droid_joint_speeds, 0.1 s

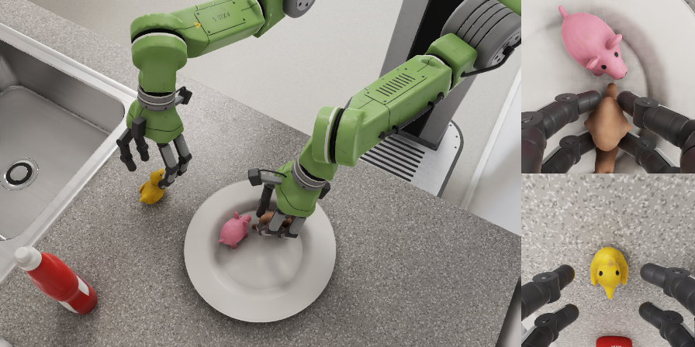R joints 12 61 9 41 150 108 44, 780 -326 69, 37 0 -93, 1 100 0, 52, tips 19 -34 147, 18 34 146, -18 34 147, -18 -34 146. L joints -21 65 16 15 162 88 -154, 748 -95 35, 29 -26 -92, -84 -54 -12, 11, tips 19 14 146, 18 -13 146, -18 -13 147, -18 13 147. Torso joints 659. Camera 1043 66 827, -41 -25 -88, -51 86 -1

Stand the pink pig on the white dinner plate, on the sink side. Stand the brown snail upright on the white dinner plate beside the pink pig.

[-0.01, 0.27, -0.37, -0.33, 0.26, -0.57, 0.24, 0.58, 0.000, 0.000, 0.000, 0.000, 0.000, 0.000, 0.000, 0.000, 0.000, 0.000, 0.000, 0.000, 0.01, -0.27, 0.42, 0.04, -0.10, 0.23, -0.08, 0.89, 0.001, 0.018, 0.001, 0.000, 0.000, 0.000, 0.000, -0.013, 0.002, 0.000, 0.011, -0.001, 0.000]
